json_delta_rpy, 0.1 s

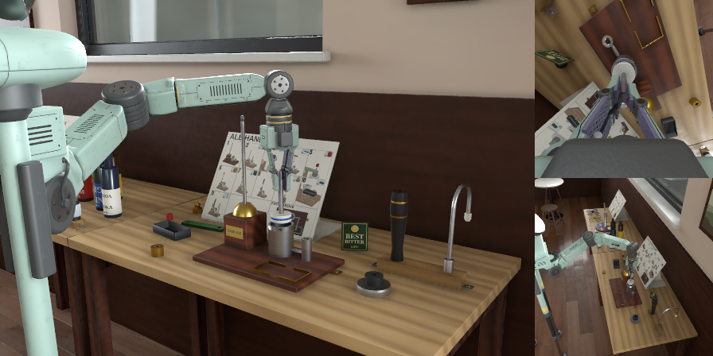R 783 -206 200, 0 -1 -100, -76 65 -1, 11. Base. Camera -394 -818 522, 85 47 -23, 48 -88 -2

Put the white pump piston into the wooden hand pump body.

{"arm": {"position": {"x": 0.4, "y": 0.1, "z": -1.9}, "grip": 0.00}}
